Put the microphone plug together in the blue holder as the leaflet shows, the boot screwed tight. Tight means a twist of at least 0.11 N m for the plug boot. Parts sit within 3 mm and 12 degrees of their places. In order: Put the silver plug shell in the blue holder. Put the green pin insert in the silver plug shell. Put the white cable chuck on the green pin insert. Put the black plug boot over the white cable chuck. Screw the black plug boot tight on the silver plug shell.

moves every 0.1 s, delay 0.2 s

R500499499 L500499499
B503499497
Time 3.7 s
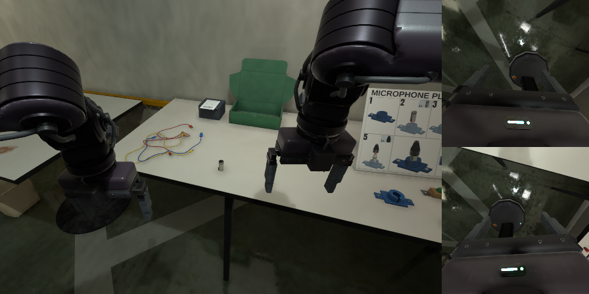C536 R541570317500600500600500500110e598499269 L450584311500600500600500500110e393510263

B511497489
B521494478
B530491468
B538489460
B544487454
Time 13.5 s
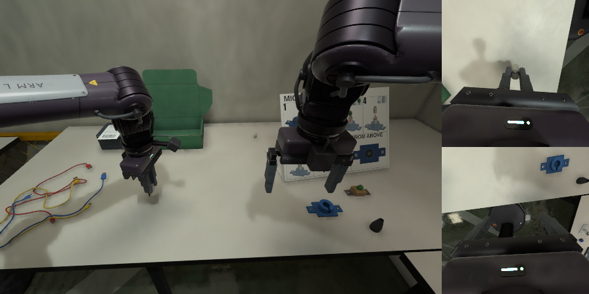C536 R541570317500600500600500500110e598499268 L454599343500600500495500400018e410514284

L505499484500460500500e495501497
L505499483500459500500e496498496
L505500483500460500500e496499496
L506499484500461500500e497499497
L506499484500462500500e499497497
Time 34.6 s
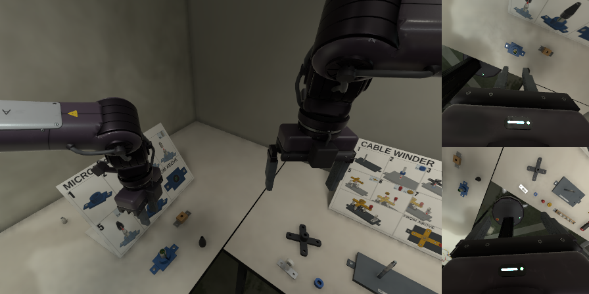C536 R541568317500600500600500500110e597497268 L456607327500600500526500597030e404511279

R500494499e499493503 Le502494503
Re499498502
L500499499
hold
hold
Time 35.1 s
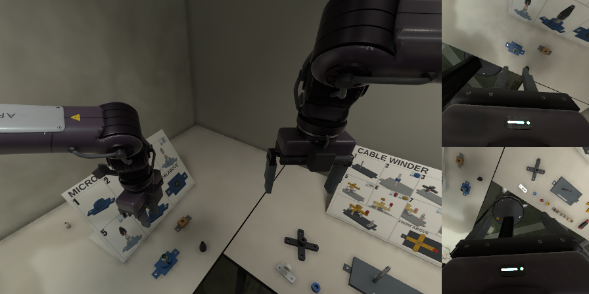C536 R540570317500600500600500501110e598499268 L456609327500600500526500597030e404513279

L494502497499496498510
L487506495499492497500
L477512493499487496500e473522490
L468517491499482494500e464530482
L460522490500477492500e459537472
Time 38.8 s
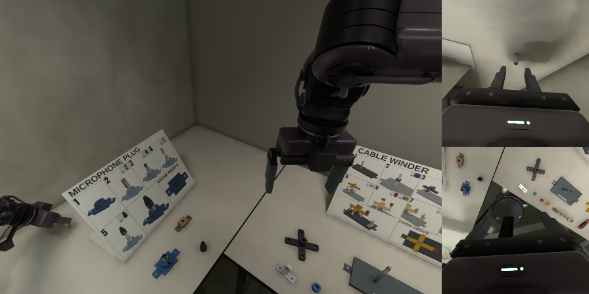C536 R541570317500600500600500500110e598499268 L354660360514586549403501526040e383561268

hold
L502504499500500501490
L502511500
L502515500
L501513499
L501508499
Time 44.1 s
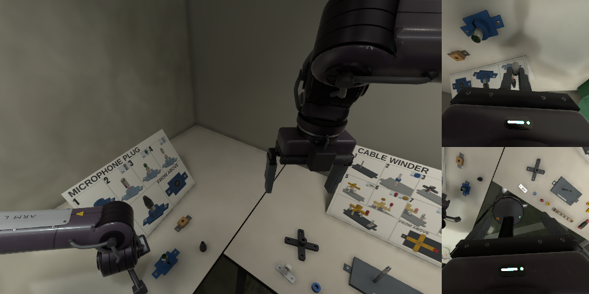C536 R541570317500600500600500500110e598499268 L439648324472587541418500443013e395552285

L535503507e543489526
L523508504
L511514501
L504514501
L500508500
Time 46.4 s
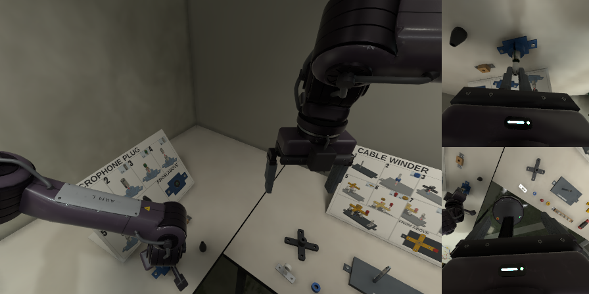C536 R541570317500600500600500500110e597499268 L455653328472587541417500444013e415550299

L500506499
L500506499
L499508498
L498509498
L498511498
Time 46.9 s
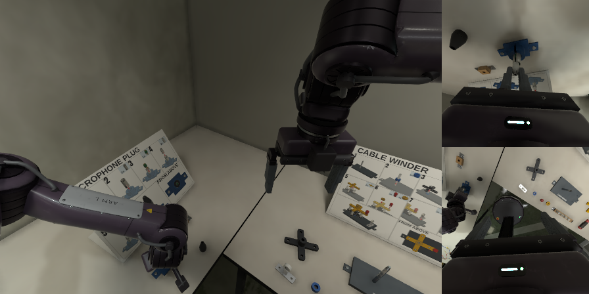C536 R540570317500600500600500500110e597499269 L456655328472586542417500444013e416552300

hold
hold
hold
hold
L499502496
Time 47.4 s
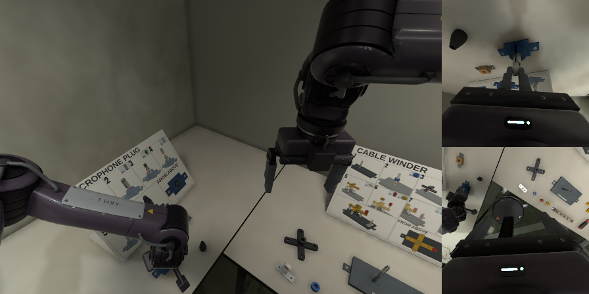C536 R540570318500600500600500500110e597499269 L456656329472586543418501443013e416552300

L499491499500500500500
L499488499
L499494497
hold
L500499500
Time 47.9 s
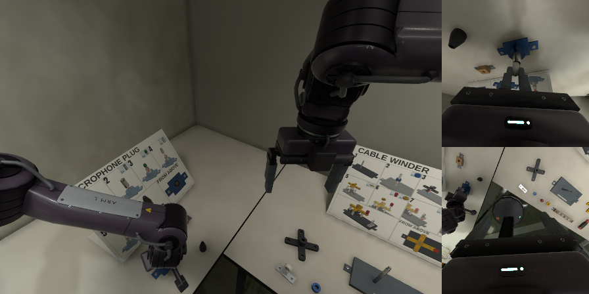C536 R541570317500600500600500500110e598499268 L455654328472587541417500444013e415551299

hold
hold
hold
hold
L499500499
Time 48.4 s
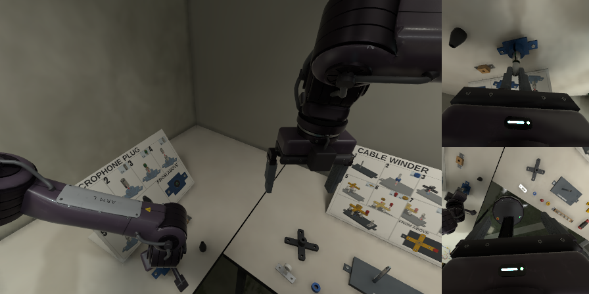C536 R541570317500600500600500500110e597499268 L455654328472587541417500444013e415551299

hold
L499501499
L499502499
L500503499
L500503499
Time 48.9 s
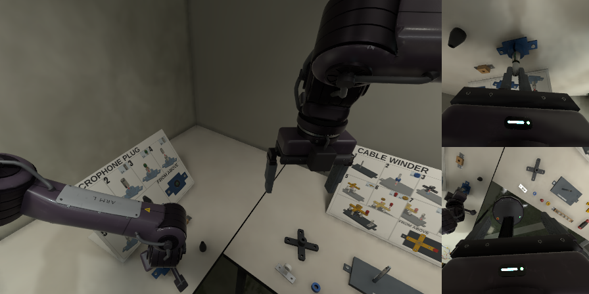C536 R541570317500600500600500500110e597499268 L455655328472587541417500444013e415551299

L500504499
L500505499
L500505499
L500504499
hold
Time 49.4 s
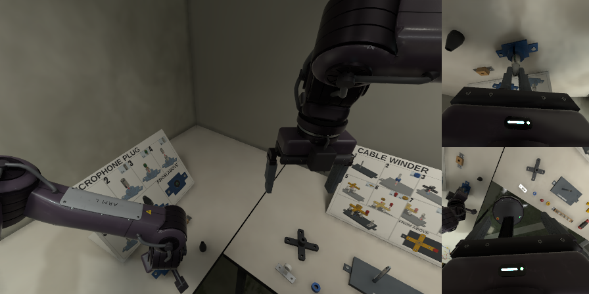C536 R541570317500600500600500500110e597499268 L455658328472587541417500444013e416553299

hold
L500500498500496500500
L499500498500492500500
L499500499500490500500
L500500499500490500518
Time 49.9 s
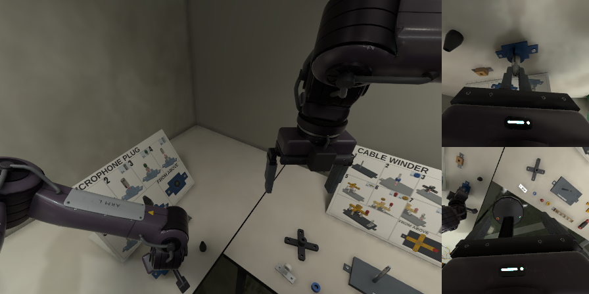C536 R541570317500600500600500500110e598499268 L455658328469586540421500439013e417554300

L500500498500494500500
hold
L500500499500499500500
hold
hold
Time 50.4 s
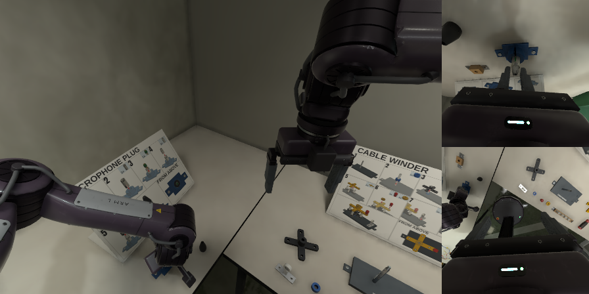C536 R540570317500600500600500500110e597499268 L455658328466587536427500432031e419555300

L500498499
L500493498498497498500e499492500
L500488498497493496519e499484500
L504484499495488494500e502480501
L511482501492483491500e508476502
L525488507491479488500e514485504
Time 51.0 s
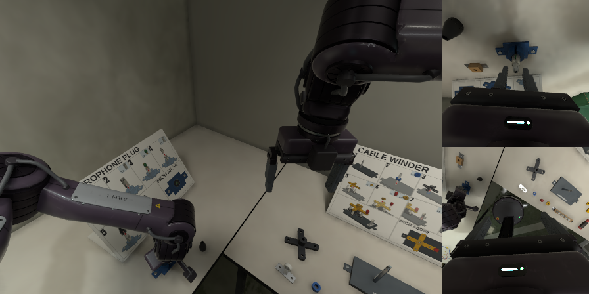C536 R541569317500600500600500500110e597499268 L455654327467589531433500426031e419549300

L537496512492476486500e518502506
L542500514493475485500e517512506
L543501514494475485500e514514505
L539501513496478485500
L532501511498482487500
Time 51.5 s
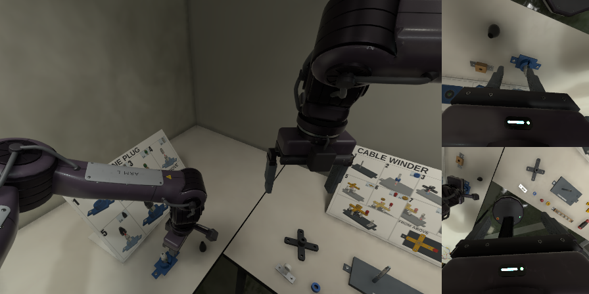C536 R540570317500600500600500501110e597499268 L472652333482598505470500405050e427549303

L522505508499487491500
L514511505500492494500
L507514502500496497500
L502513500
L499508499
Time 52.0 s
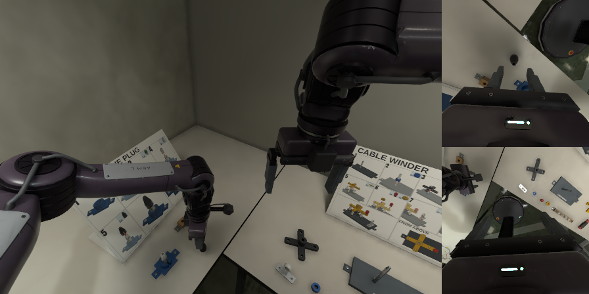C536 R540570317500600500600500500110e597499268 L486655339500600499496499400050e430555303

L499502499501500500500
hold
hold
hold
hold
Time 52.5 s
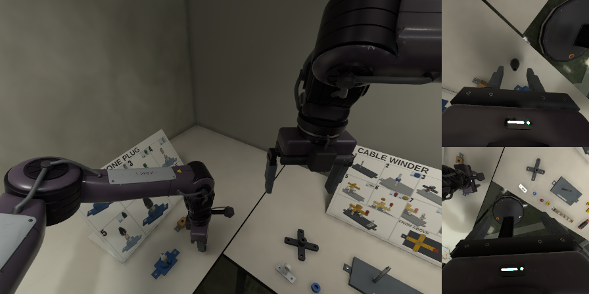C536 R540570317500600500600500500110e597499268 L486658339500600500496500400050e430556303

L499501499500494500489
L499502499500488500500
L500503499500481499500
L500505500501476499500
L500511499500481500500
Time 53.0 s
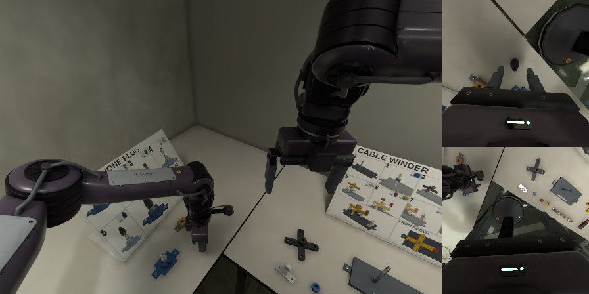C536 R540570317500600500600500500110e597499268 L486659339500600500514500401039e429559303

L500517498500490500500
L500520499500496500500e508510500
L500520499e509509500
L500513499
L500507499
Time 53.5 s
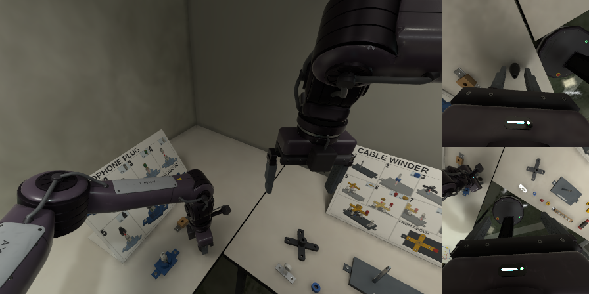C536 R540570317500600500600500500110e597499268 L486668339500600500533499406039e432564303

L499502499
L499501498500500500461
L499500499
hold
hold
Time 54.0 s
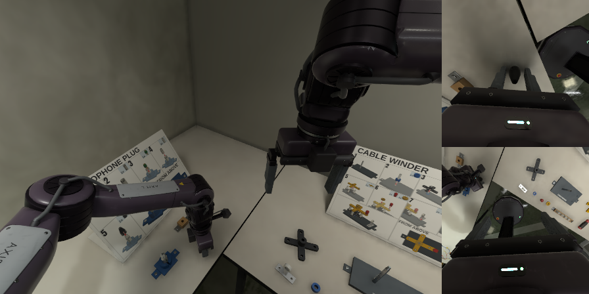C536 R540570317500600500600500500110e597499268 L486671339500600499533499405034e432566303

hold
hold
L500497499
L500490499
L499481499
L499473499
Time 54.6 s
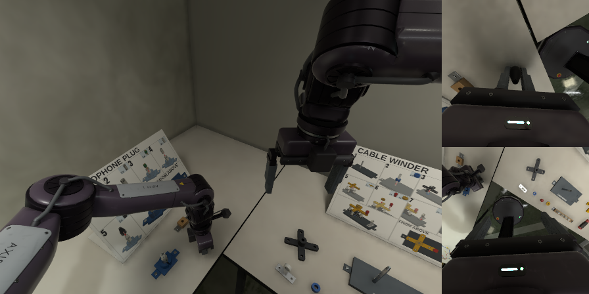C536 R540570317500600500600500500110e597499268 L487670339500600499533499405023e432565303

L499469498
L499472499
L499479499
L500489499
L500497499
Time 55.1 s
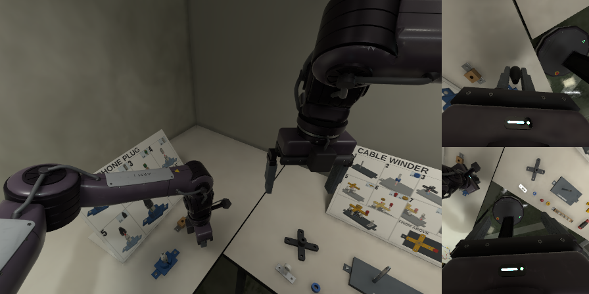C536 R540570317500600500600500500110e598499268 L486656339500600500533500405023e428558303

hold
hold
L499495499501496500500e500495500
L498490498501491500500e500488501
L494486497500485500500e496488500
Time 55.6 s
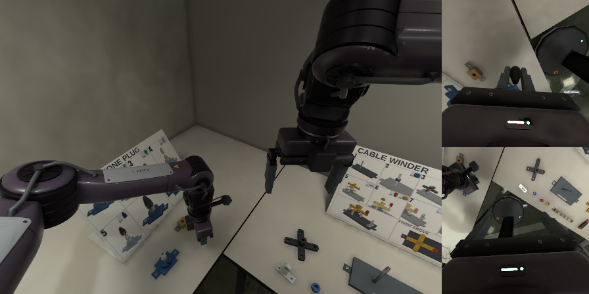C536 R540570317500600500600500500110e597499268 L486654339500600499533499406023e428557303

L488486494500479500500e490487498
L478491490500473500500e481488495
L469497487500469500500e472497491
L464500484500467500500e466506487
L464499485500466500500e467505485
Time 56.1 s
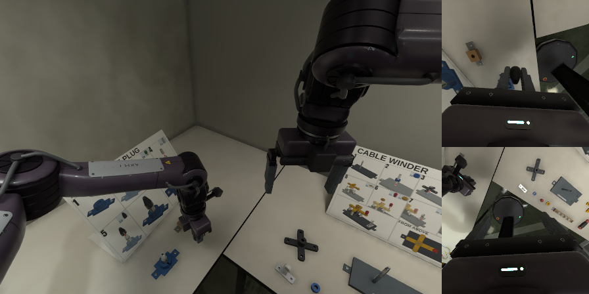C536 R540570317500600500600500501110e597499268 L479649336500600500567500426023e418551300

L465499485500467500500
L468500486499470500500
L474501488499475500500
L480503491500480500500
L488507494500488500500
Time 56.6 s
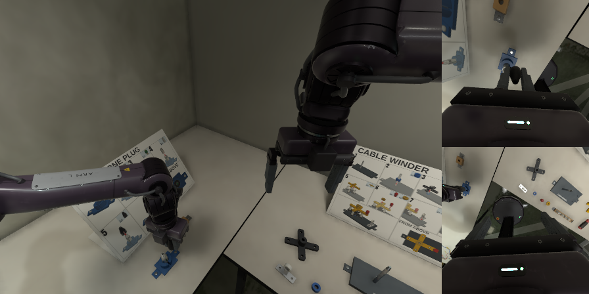C536 R541570317500600500600500500110e598499268 L461648328500600500597500477023e402553291

L495510496500495500500
L499507498
hold
hold
L500499499
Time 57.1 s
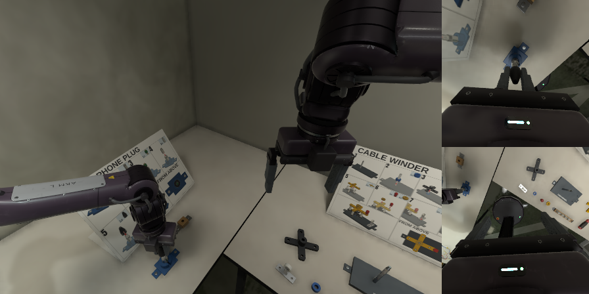C536 R541570317500600500600500500110e598499268 L456652326500600500600500492023e399556289

hold
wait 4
L500502500
L500506500
L500509500
L501510499
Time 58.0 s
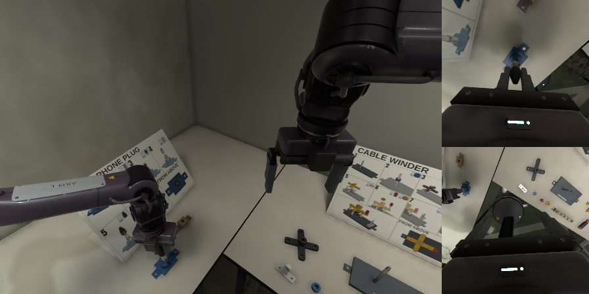C536 R541570317500600500600500500110e598499268 L456653327500600500600500492023e400556289

L501509499
L500508499
L500507499e504500503
L500505499
L500502499
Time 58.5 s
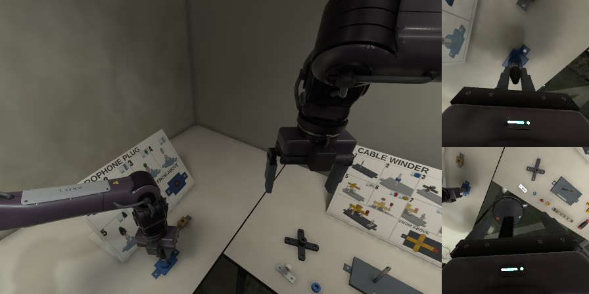C536 R541570317500600500600500500110e598499268 L456658327500600500600500492023e401558290

hold
hold
L500500499500524500500
L500500499500549500500
L500500498500557500500e506490505
L499500499500558500500
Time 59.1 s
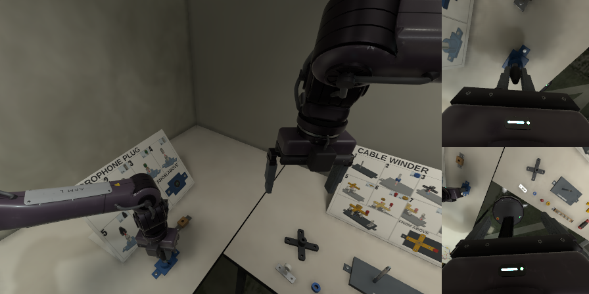C536 R541570317500600500600500500110e598499268 L456659327500600500595500468023e401557290

L499500499500558500500
L499500499501558500500e506487505
L499500499501558500500
L499500500500558501500
L499500500500558501500
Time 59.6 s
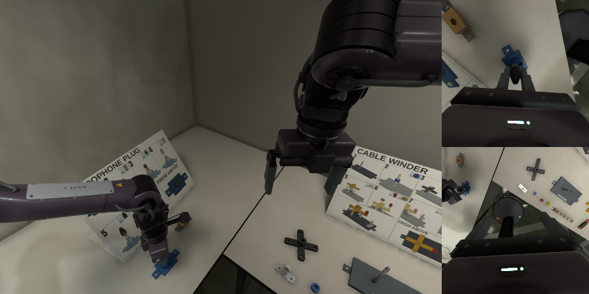C536 R541570317500600500600500500110e598499268 L456660327501600500513500401023e404550292

L499500500501558500500
L499500500501557500500e504496502
L499500500501557500500e504498502
L500500501500558500500e503499502
L500500501500559500500e501504501
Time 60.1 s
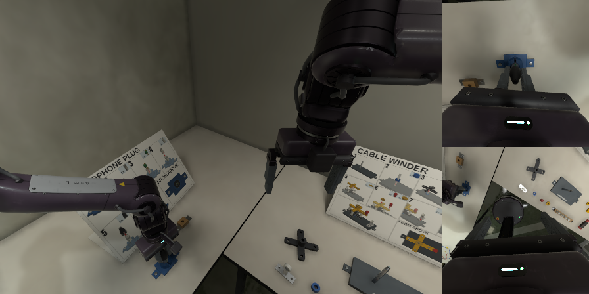C536 R541569317500600500600500500110e597499268 L456659327500600499418500443023e406546294

L500500501501558500500
L500500501501558499500e502501501
L501500501500558500500e501504501
L501500500501558500500
L501500500501558499500e500502500
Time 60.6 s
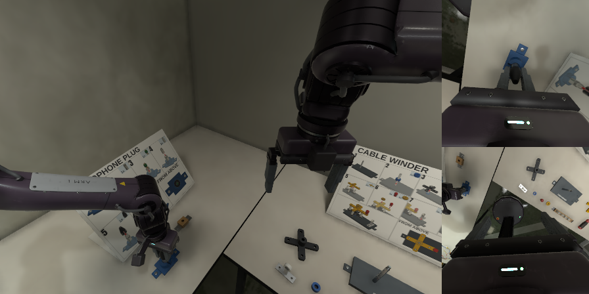C536 R541570317500600500600500500110e597499268 L456659327500600499412500548023e406546294

L501500500500558499500
L501500500500558500500e501502501
L501500500500558500500
L501500499500558500500
L501500499500554500500
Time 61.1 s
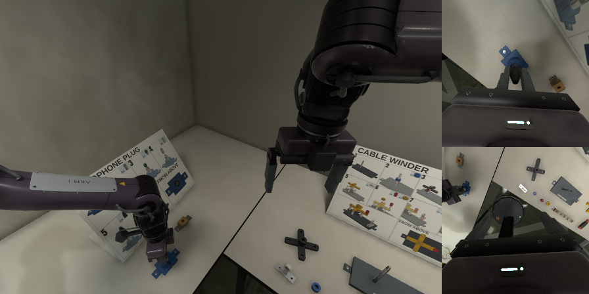C536 R541570317500600500600500500110e598499268 L456659327499600500504500600023e407545294

L501500499500533500500
L501500499500511500500
L501500499500502500500
hold
L501500499500500499514
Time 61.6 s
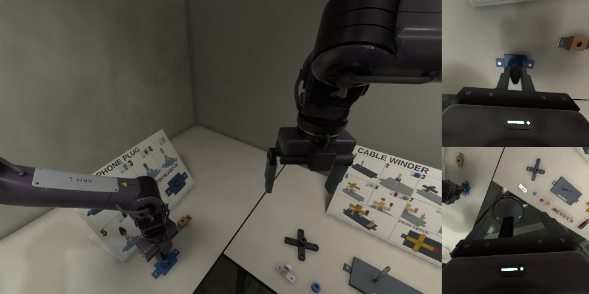C536 R541570317500600500600500500110e598499268 L456659327499600500562500579023e409542295

L501500499500499499511
L501500499500499500500
hold
L500500499500500500500
L500499499
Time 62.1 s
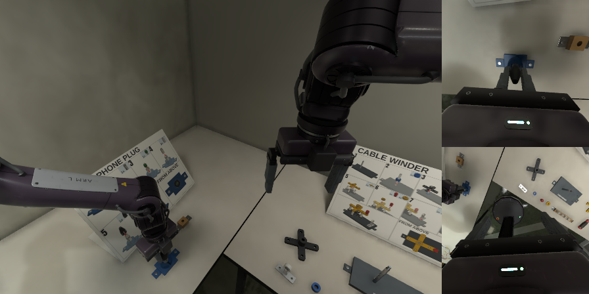C536 R541570317500600500600500500110e598499268 L457660327500600500562500579037e409542295

L500499499500496500500
L500498499500477500500
L499499499500456500500
L499499499500447500500
L500499499500445500500
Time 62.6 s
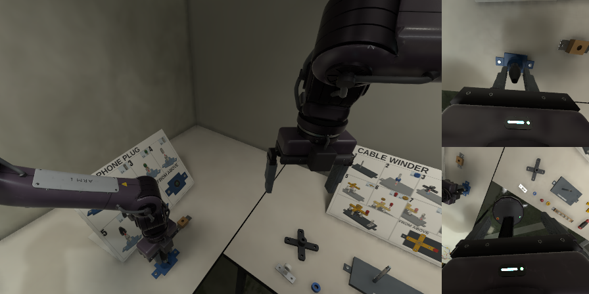C536 R541570317500600500600500500110e597499268 L456659327500600500541500591034e407545294

L500500499501445500500
L500500498500445500500
L500499499500446500500
L501499499500446501500e500510500
L501500499500445501500
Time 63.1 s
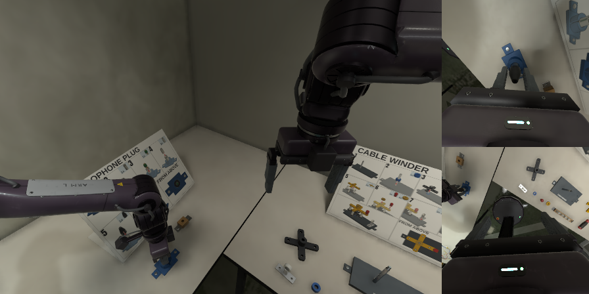C536 R541570317500600500600500500110e598499268 L456659327500600500442501581034e403552292

L500500499501445500500
L500499499501445500500
L500499498500445500500e500509499
L500499499500445500500
L500500500500446500500
